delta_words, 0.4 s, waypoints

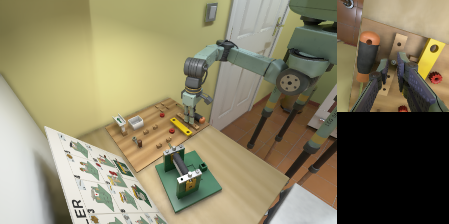R 97 487 567, 0 100 0, -57 0 -82, 16. Base. Camera 532, -1 62 78, 100 1 0

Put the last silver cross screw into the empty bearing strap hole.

R down 6 tipaway 0 B500500500
